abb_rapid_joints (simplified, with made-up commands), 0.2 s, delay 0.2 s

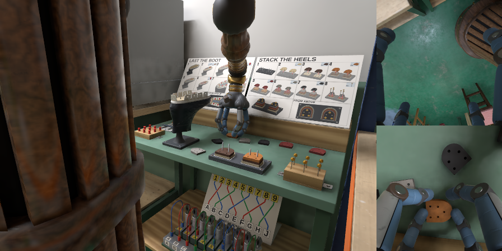R joints 3 27 -7 48 6 -85 -31, 669 -222 27, -17 3 -99, 83 55 -12, 48, tips 0 -28 177, 29 0 177, 6 40 179, -40 -6 180. L joints 98 -36 -51 137 -29 -110 27, 348 353 277, 0 0 -100, 0 -100 0, 195, tips 0 110 179, 110 0 179, 0 -110 179, -110 0 179. Torso joints 651. Base. Camera -295 -320 321, 92 29 -27, 30 -96 0
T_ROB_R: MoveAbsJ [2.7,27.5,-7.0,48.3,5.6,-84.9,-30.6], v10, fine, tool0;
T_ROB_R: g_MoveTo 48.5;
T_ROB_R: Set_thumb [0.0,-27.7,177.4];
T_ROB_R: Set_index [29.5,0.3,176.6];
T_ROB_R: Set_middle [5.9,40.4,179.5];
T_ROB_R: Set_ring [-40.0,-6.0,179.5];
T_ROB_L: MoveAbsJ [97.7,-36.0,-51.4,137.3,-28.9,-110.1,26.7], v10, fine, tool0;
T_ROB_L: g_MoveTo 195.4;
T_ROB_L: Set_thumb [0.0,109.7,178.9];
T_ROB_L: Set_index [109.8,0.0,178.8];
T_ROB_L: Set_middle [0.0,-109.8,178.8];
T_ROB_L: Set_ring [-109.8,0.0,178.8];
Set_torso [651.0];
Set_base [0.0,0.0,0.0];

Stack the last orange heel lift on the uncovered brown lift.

T_ROB_R: MoveAbsJ [3.0,22.6,-6.0,58.6,5.1,-89.5,-25.7], v300, fine, tool0;
T_ROB_R: g_MoveTo 33.5;
T_ROB_R: Set_thumb [0.0,-27.3,177.2];
T_ROB_R: Set_index [29.4,0.3,176.6];
T_ROB_R: Set_middle [-0.2,30.9,176.7];
T_ROB_R: Set_ring [-30.4,0.1,176.7];
T_ROB_L: MoveAbsJ [97.7,-36.0,-51.3,137.4,-28.8,-110.2,26.6], v10, fine, tool0;
T_ROB_L: Set_thumb [0.0,109.8,178.8];
T_ROB_L: Set_index [109.9,0.0,178.8];
T_ROB_L: Set_middle [0.0,-109.9,178.8];
